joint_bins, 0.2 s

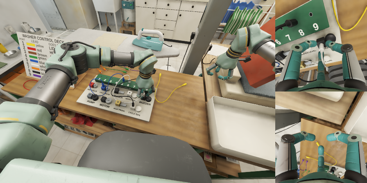R joints 86 44 -82 66 -134 104 14, 634 -385 961, 15 -4 -99, -90 42 -15, 34, tips 0 -25 133, 22 12 133, -22 12 132. L joints 87 13 -101 87 -120 94 -44, 510 19 879, -1 1 -100, 0 -100 -1, 30, tips 0 23 147, 19 -11 147, -20 -12 147. Torso joints 378. Base. Camera 104 7 1407, 62 7 -78, 12 -99 0

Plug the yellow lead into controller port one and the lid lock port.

128 128 128 128 128 128 128 61 128 128 128 128 128 128 128 128 128 133 129 129 130 131 132 127 49 128 128 128 128 128 128 128 128 128 128 128 128 128
